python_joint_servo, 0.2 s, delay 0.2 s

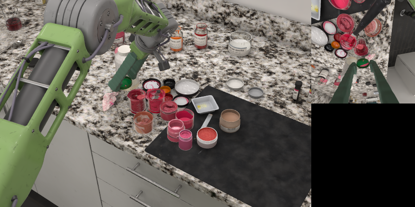R joints -57 63 63 40 51 81, 365 735 104, -32 42 -85, -77 -64 -2, 56. Torso joints 137. Camera 314 -396 988, 10 74 -66, 99 -17 -4
arm.servo_j([-0.988, 1.093, 1.104, 0.700, 0.882, 1.421])
arm.gripper.move(0.056)
torso.move(0.137)

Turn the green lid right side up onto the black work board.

arm.servo_j([-1.006, 1.039, 0.985, 0.302, 0.971, 1.615])
arm.gripper.move(0.054)
